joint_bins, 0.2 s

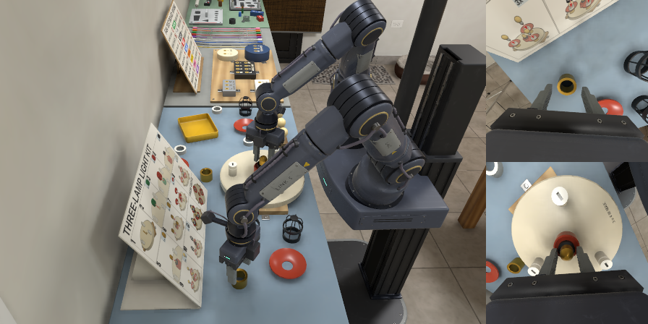R joints -74 57 -57 113 39 46 120, 368 -16 101, 0 0 -100, -84 54 0, 37. L joints 19 36 -3 96 -25 43 -38, 462 370 54, 0 0 -100, -56 -83 0, 58. Torso joints 523. Base. Camera 504 967 854, -6 -79 -61, -100 5 2

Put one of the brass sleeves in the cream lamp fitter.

138 116 145 128 105 119 65 85 128 128 128 128 128 128 128 135 128 128 128 128
